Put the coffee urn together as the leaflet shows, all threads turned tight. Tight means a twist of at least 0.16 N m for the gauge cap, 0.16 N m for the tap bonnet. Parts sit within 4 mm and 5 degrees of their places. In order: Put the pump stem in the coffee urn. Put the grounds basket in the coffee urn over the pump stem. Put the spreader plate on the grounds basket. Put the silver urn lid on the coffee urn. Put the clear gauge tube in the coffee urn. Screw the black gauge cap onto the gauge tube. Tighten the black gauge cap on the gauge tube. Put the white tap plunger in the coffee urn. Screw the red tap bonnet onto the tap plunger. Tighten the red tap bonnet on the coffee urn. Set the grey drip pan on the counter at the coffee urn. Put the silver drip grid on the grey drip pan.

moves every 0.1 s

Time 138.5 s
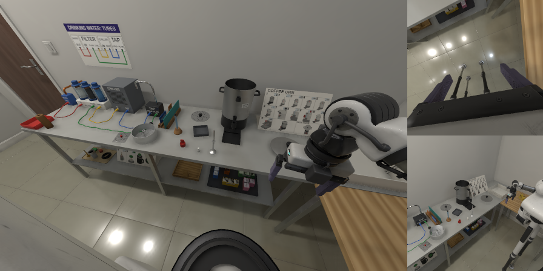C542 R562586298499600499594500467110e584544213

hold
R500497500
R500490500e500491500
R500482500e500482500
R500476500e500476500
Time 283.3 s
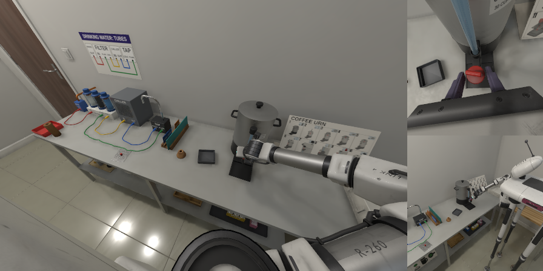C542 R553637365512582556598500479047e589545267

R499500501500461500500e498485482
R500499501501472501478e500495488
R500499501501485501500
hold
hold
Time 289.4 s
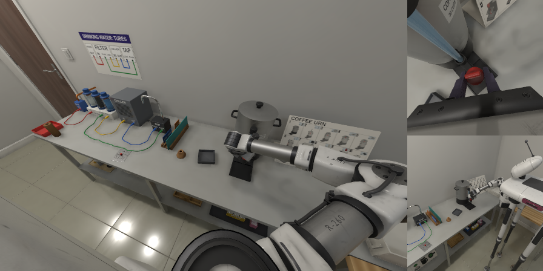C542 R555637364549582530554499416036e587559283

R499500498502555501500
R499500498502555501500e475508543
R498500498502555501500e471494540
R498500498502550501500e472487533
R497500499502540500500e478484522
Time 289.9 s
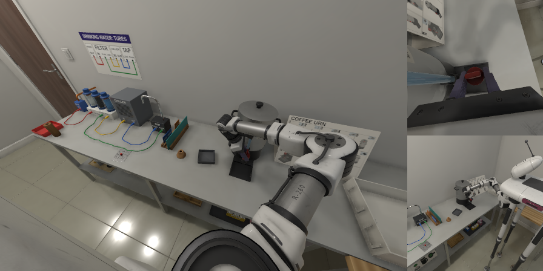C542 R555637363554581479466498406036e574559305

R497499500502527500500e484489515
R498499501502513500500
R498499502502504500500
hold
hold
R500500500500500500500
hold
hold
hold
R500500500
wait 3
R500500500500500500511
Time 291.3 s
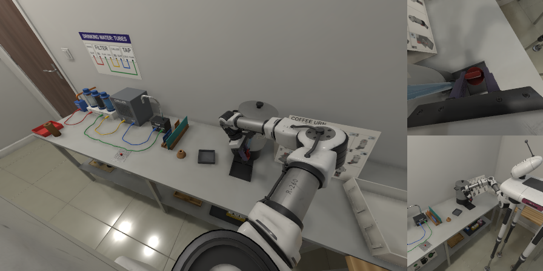C542 R555637363550581470451498413036e570557308

hold
hold
hold
hold
hold
R500500500500498500500
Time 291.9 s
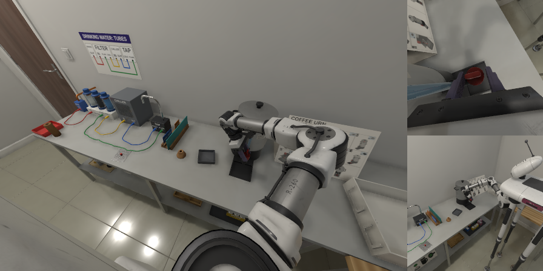C542 R555637363550581470451498413047e570557308

R500500501502490500500
R499499502502478500500
R499499503501463500500
R499499504500452499500
R500500503500446499500
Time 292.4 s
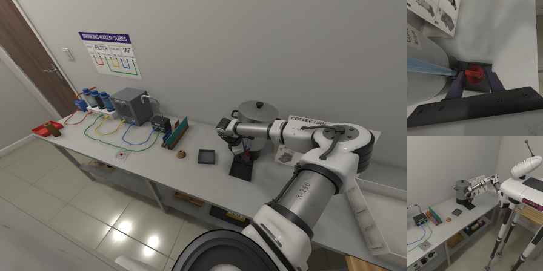C542 R555637364558582503505500400047e573551302

R499500503500445499500e527494458
R499501503500445500500e530500451
R498501503499446500500e531507445
R498500502499445499500e527505441
R497500501500445500500
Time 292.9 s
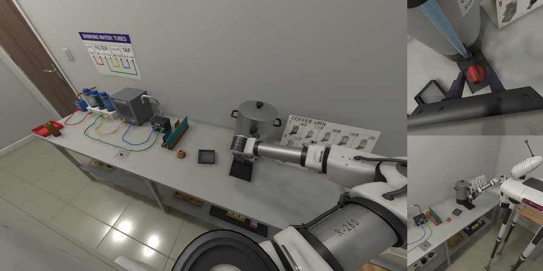C542 R554637365531582548585499447047e587550278

R498500501500447500500
R498501501500449500500
R499501501500457500500e497480479
R500499502500467500478e499491487
R501499502500480500500
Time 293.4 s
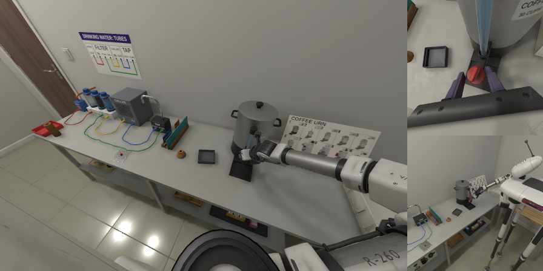C542 R553637365492582557599500514047e589542262

hold
R500500500
hold
hold
hold
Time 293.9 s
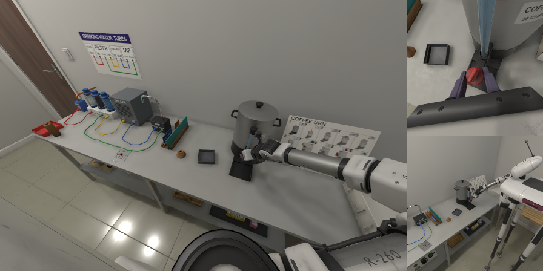C542 R553637365488582556598500522036e589542262

R499501499500508501500e507518495
R500501499500519501500e512532493
R500501499500533501500
R501500499500542501500
R501500499501548501500
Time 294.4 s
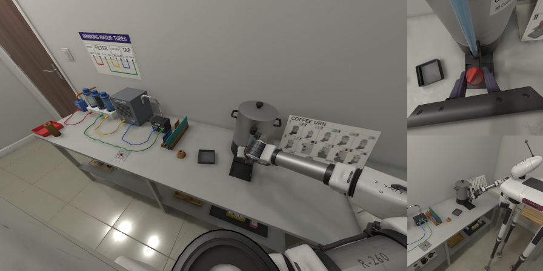C542 R554637365516582555597499474036e592553263

R501500499501552501500
R500500498501554502500e485511556
R500500498502555502500
R500499497502555501500
R499499497502556501500
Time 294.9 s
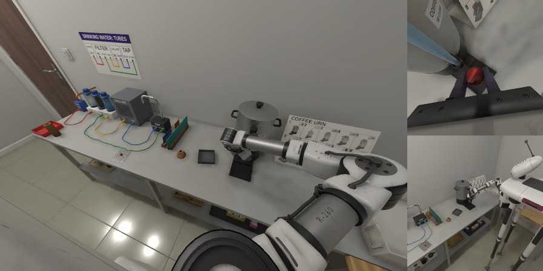C542 R555637364552582525545499410036e585560289

R499500497502556501500e474506544
R498500497502555501500e469487541
R498499498502549500500e471479532
R497499499502540500500e477484523
R497499500502526500511
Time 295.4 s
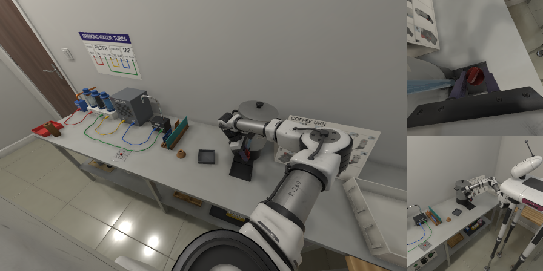C542 R555637363551582473456498410036e571557307

R498498501502512500500
hold
hold
hold
R499500501501500499500
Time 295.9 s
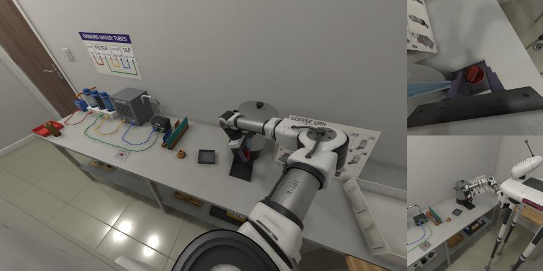C542 R555637363550582471451499413047e570557308

R500500500501495499500
R501500501500484499500
R501500501500470500500
R500500503500457500500
R500500503500449500500
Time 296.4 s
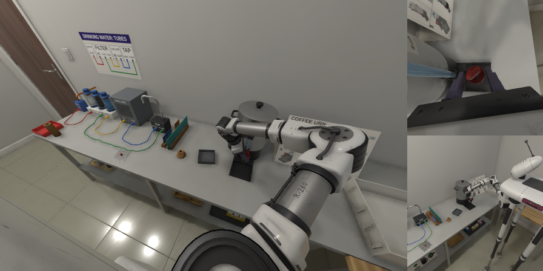C542 R555637364557582497495500400047e573552304

R499500503499445499500e521485464
R499501502499445499500e528496455
R499501502500445500500
R499501502500445500500e529502441
R498500502500445499500e525505440
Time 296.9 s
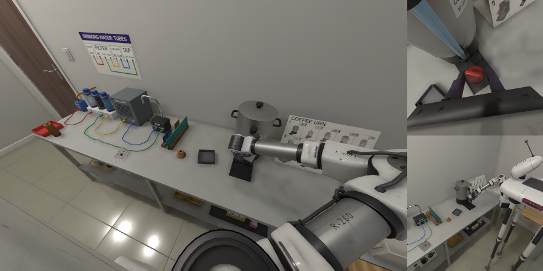C542 R554638365535582545579500439047e586548281

R497500502500446500500
R497501502499447500500
R498500501500452500500e498476473
R499499501500461500500e498485483
R501499501501474501478e500496490
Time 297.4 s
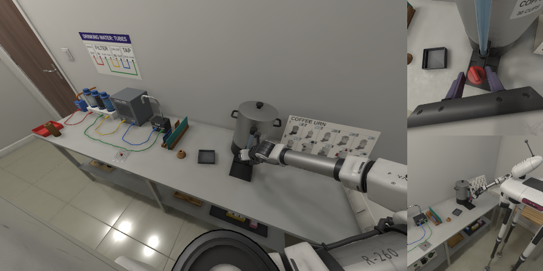C542 R552638365491582556599500516047e589542263

hold
R501500501500496500500
hold
hold
hold
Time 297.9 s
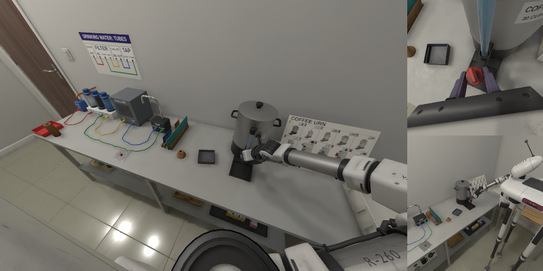C542 R553638365487582556598500522036e589542262

R499500500500505500500e504510497
R499501500500515501500e510527494
R500501499500528501500
R501500499500539501500
R501500499500547501500
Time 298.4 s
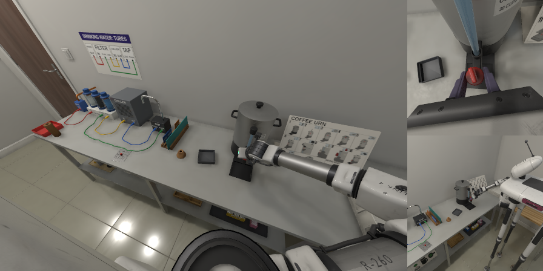C542 R554638365507582557599499488036e592552262

R501500499501552501500
R500500498501555501500e487514556
R500500498501556502500
R499499498502556501500
R499499498502555501500
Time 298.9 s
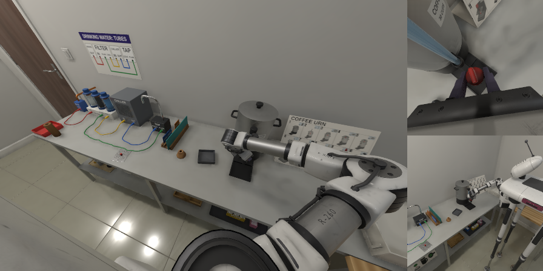C542 R555638364553582522540498409036e585560288

R498499497502555501500e476511544
R498500497502555501500e470491542
R498499498502552500500e470480535
R497499499502543500500e475480525
R497498500502530500500
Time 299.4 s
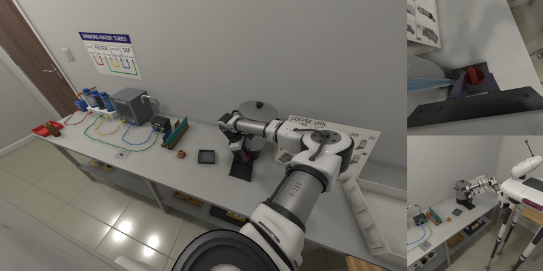C542 R556638362552581475458498409036e572558306

R497498501502516500500
hold
hold
R500500500500500500500
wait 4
R499500500500500500511
hold
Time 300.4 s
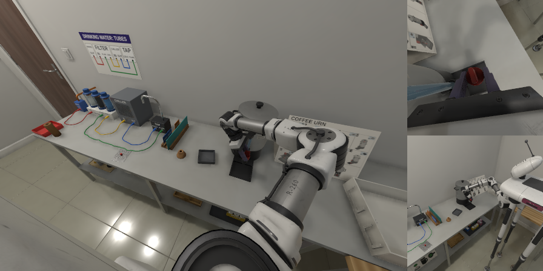C542 R556638362550581470451498413036e570558308

hold
hold
hold
hold
R500499501501495500500
R499499503502484499500
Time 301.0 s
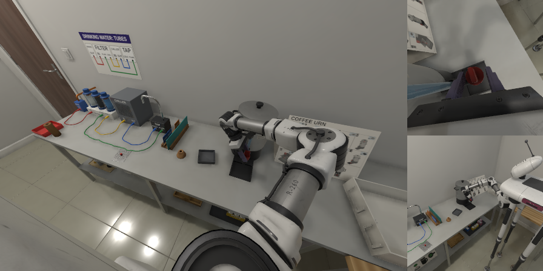C542 R555638362550582472453498412047e570558308

R499499504502470499500
R499499503501457499500
R500500503500449500500
R500500503499445500500
R499500503499445499500e527495456
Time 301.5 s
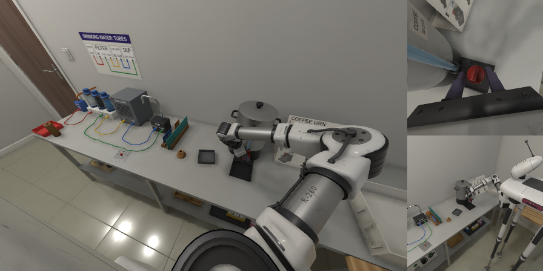C542 R555638364556582514524500403047e577549297

R498500502500445499500e530501448
R498501502500446500500
R498500502499445500500e525504439
R498500501499446499500
R498501501500448500500
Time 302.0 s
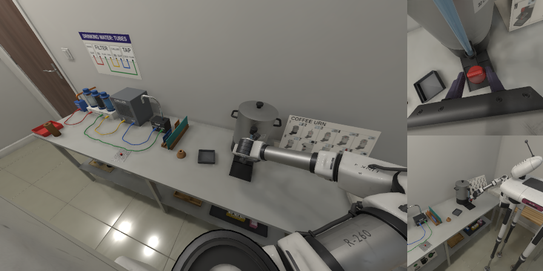C542 R553638365521582553593499464047e590549270

R499500501500453500500e499478472
R499500501500461500500e499486482
R500499502501473500478e501496489
R500500502501486501500
hold
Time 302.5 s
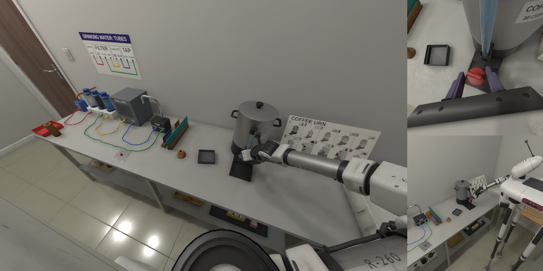C542 R552638366488582557598500521047e590544261

hold
hold
hold
R499500499499504500500e503508498
R499501499499514500500e508523496
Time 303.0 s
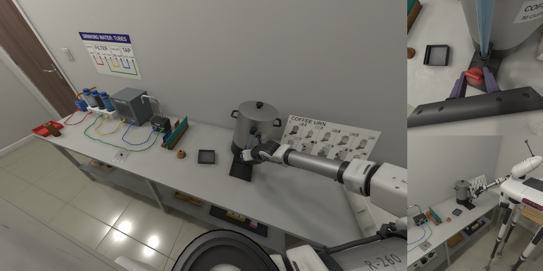C542 R553638366490582557598500518036e590545261

R500501499499526500500e510533499
R500500499500538501500
R500500498500547501500
R500500498500552501500e494516545
R500500498501554501500e486509557
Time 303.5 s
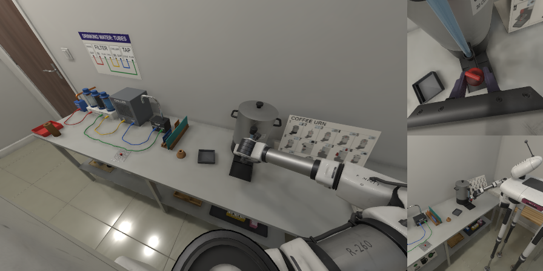C542 R554637365526582551590499456036e592558269

R499500498501555501500
R499499497501556502500
R498499497502556502500
R497500497502556501500e474508547
R497499497502555501500e469487543
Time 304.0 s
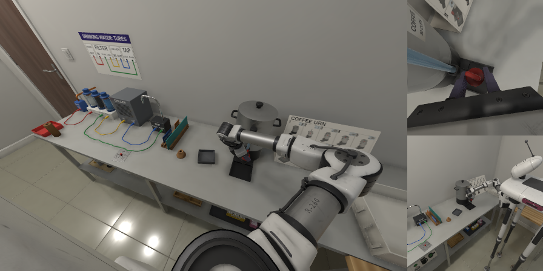C542 R556638363558582502505498400036e581563296

R496499498502553500500e468477537
R496499499502544500500e474482527
R496498501502532500511e485496516
R497498502502517499500
hold
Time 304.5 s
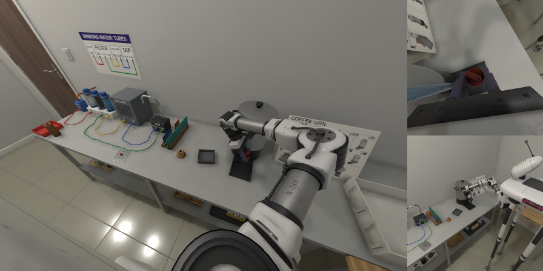C542 R555638362550581470451498413037e570558308

hold
hold
R500500500501500500500
R500500500501498500500
R500500500500488500500
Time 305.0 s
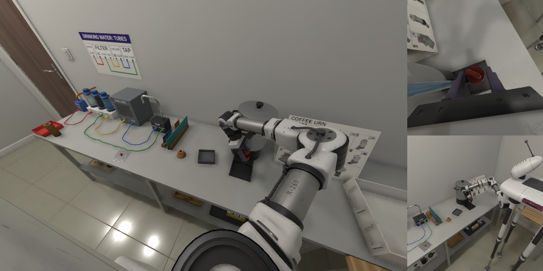C542 R555637363551582473453500412047e570557308

R500500501500475500500
R501500502500461499500
R501500503500450499500
R500500503500444499500
R499500503499443500500e524486457
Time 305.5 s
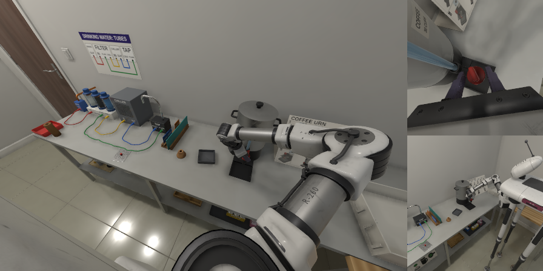C542 R555638364555582517528500404047e576549298

R498500503499444500500e530499449
R498501503500444500500
R498501502500444500500e527505439
R498500501500444499500e521504440
R498500501500448500500
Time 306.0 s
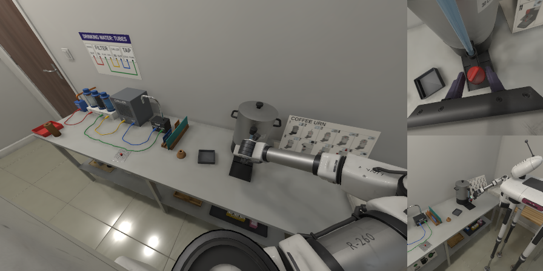C542 R553638365517582555595500470047e590549271

R498501501500451500500
R499500501500458500500e494475485
R499499501500466500478e494482494
R500499502500479500500
R501499502501490500500
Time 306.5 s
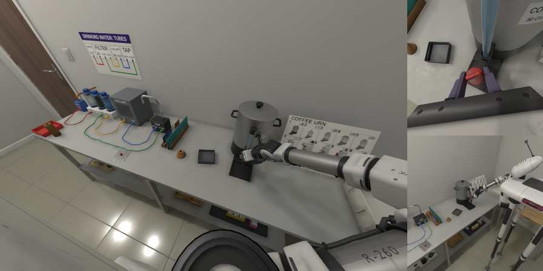C542 R552638365485582555596500527036e588540263

hold
hold
R499500500500505500500
R499501500500512500500e505512498
R500501500499522501500e514535492
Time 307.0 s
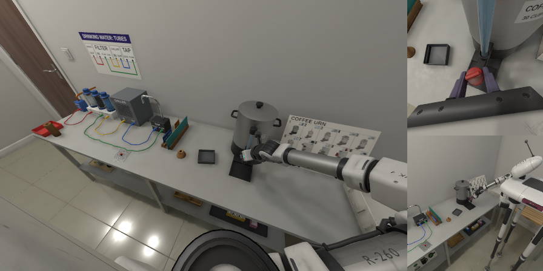C542 R553638365490582557598500518036e589541262

R501501500500531501500e516546495
R501501500500533501500
R500500500501527501500
R500500499501524501500
R500500499501526501500
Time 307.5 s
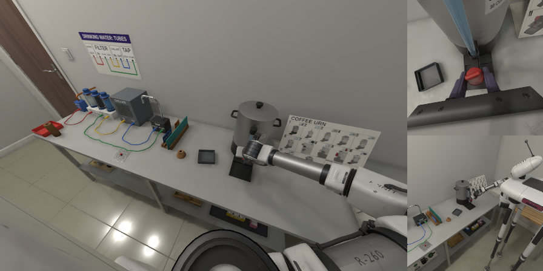C542 R554638365518582555595499470036e593556265

R500500499500529501500
R499500499500530501500
R500500499500531501500
R500500499501530501500e492511530
R500500500501523500500
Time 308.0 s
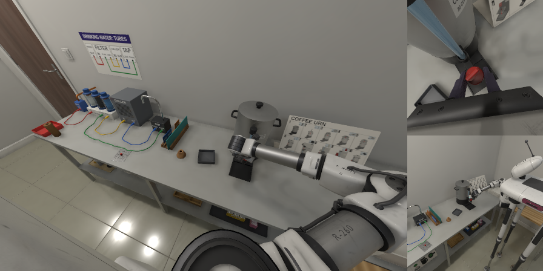C542 R555638365541582540570500429037e590560278

R499500500501513500500
hold
R498500500500502501500
hold
hold
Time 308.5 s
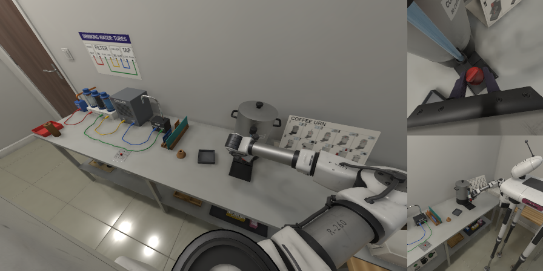C542 R555638365544582538566499425036e588562282

R499500500500512501500
R499500499500525501500
R500500499501542501500
R500500498501551501500
R499500498501544501500e478503537
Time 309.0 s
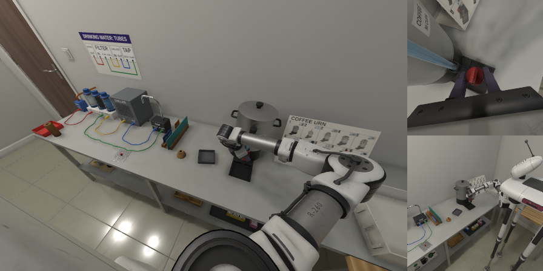C542 R555638364556582513523499403037e582566294

R499500499501531501500e483490524
R499500500501523500500e485483518
R499499500501522500500e486487516
R498499500501522500500e486488515
R498499500501522501500e486488514
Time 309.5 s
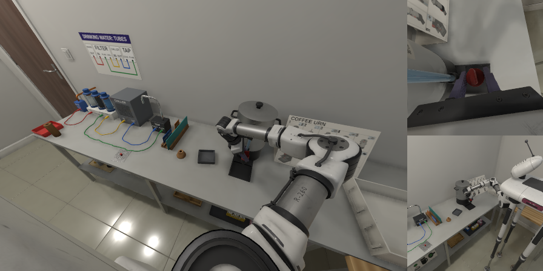C542 R555638363557581488481499402037e575560304

R498499501501524501500e486488513
R498499501502526500500
R499499501502519500500
hold
hold
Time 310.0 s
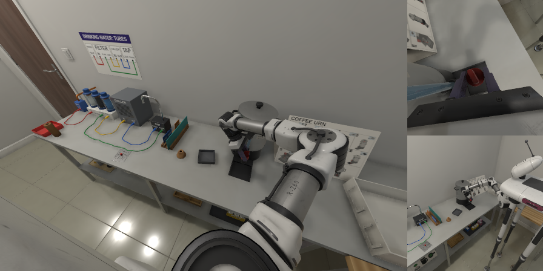C542 R555638363550582472452499412036e571558308

hold
R500500500500500500500
hold
hold
hold
R500500500500500500515
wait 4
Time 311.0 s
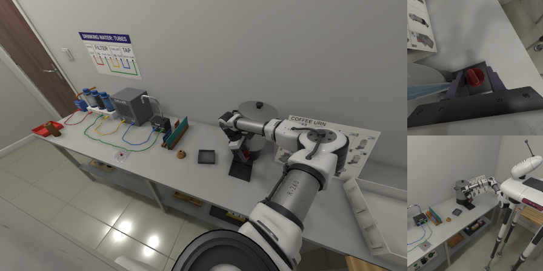C542 R555638362550582472452499412051e571558308

hold
R498496502500501500500
R492486506501502500500e492488505
R484475508e485476508
R477467505e484473507
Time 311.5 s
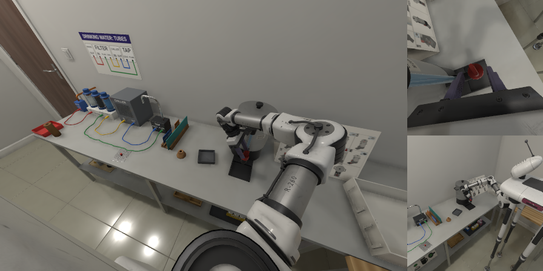C542 R551631364550582472451500413051e568554309

R474466498
R477473492
R483483490
R491492494
hold
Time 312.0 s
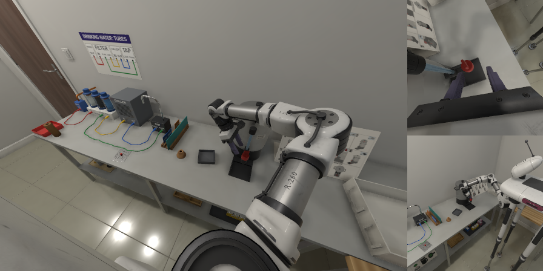C542 R542621362550582472451500413051e565546310

hold
R498504502500493500494
R495508504500485500500
R492510504500481501500
R492509505500481501500
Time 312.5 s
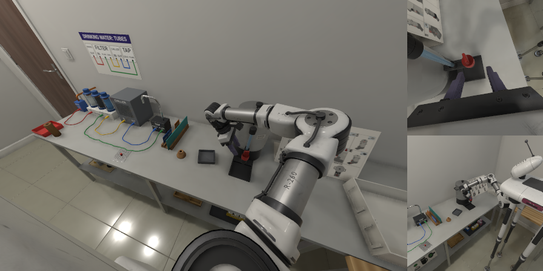C542 R541624363553582480465500406051e564546310

R493509505500480501500
R493510505500480501500
R493510505500480501500
R492510505500481501500
R492509505500481501500
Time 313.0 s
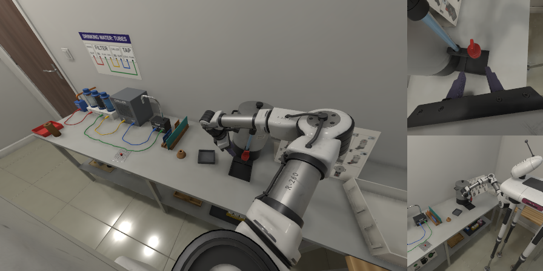C542 R537629365555583499499499400045e565546309

R492509505500480501500
R492509505501480500500
R491510505500480500500
R491510505500481501500
R491510505500481501500
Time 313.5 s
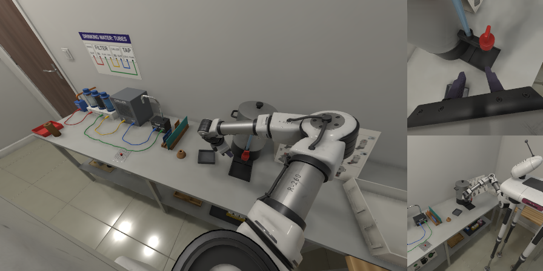C542 R532634368551584519536500407045e567546307

R491509504500480501500
R491509504499480501500
R491509504499480501500
R490510504500481501500
R490510504500480500500
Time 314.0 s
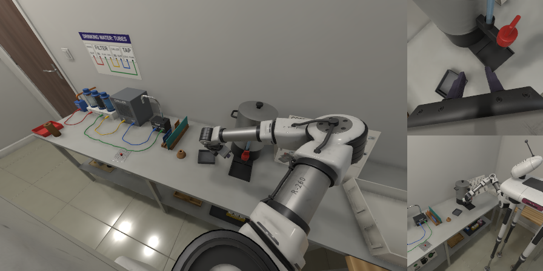C542 R527639370540585535566500425045e569547305

R491510504500480500500
R490510504499480500500
R490510504499481501500
R490509503499481501500
R490509502499481501500
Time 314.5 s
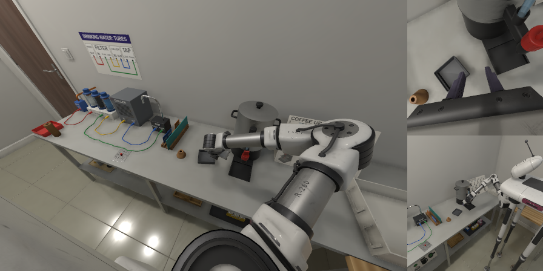C542 R522644371525586545587500451045e572548303

R490509503499480500500
R490510503500480500500
R490510503500480500500
R490509502499481500500
R491508503499482500500
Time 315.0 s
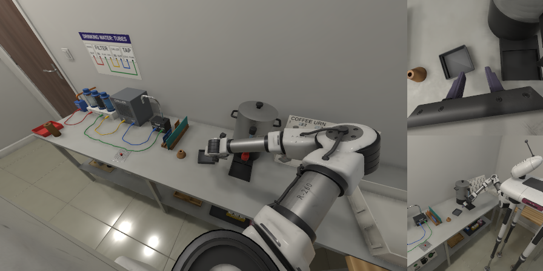C542 R517649373509586550599499484045e574549301

R491508502499484500500
R495506501500489501500
hold
hold
R499499500
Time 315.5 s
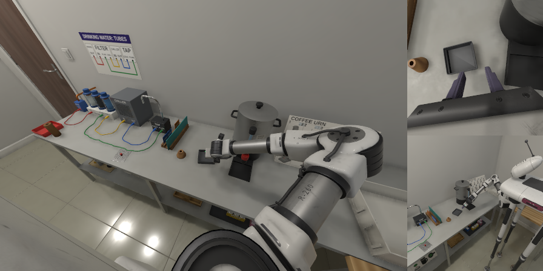C542 R515650373502586550600500496045e575550300

hold
hold
R500510507
R501520515
R500529521
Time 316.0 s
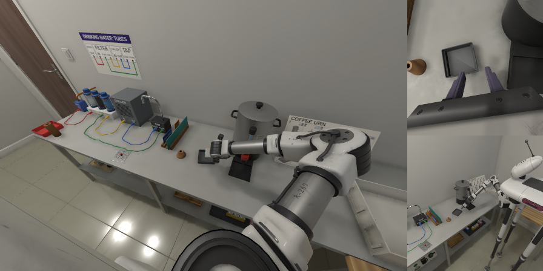C542 R515655377502586550600500496045e574553302

R501531522500501499500
R500529517
R501526511
R501523506
R500520502
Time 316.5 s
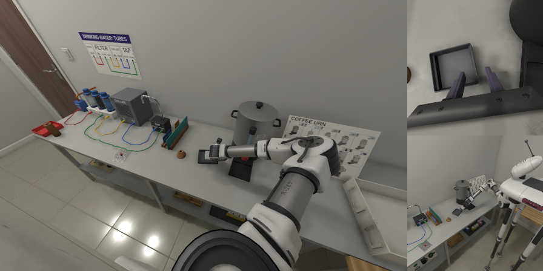C542 R515669384503587550600499495045e571565309

R500512500
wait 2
R500500500
hold
R500500500499500500460
R500500500499500500460
